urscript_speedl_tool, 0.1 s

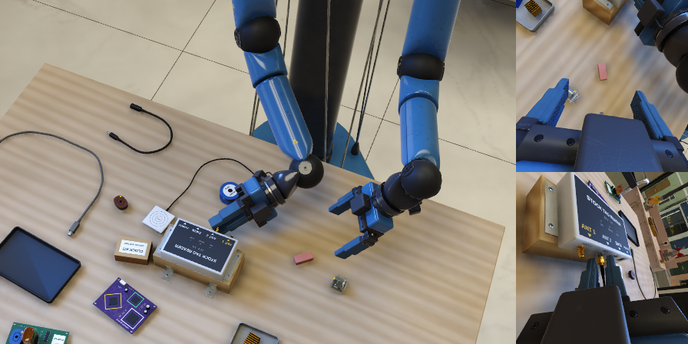R -9 1436 852, -83 35 -43, -46 -87 19, 15. L 243 1370 809, -57 82 -4, -6 1 100, 94. Base. Camera 1495, 4 82 57, 100 -5 0

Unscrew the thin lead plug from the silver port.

speedl(in_tool([0.005, 0.000, 0.003, 0.20, -0.04, 0.14]), a=5) # right
rq_move(215) # right
speedl(in_tool([0.000, 0.000, 0.000, 0.00, 0.00, 0.00]), a=5) # left
rq_move(0) # left
set_base([0.000, 0.000, 0.00])
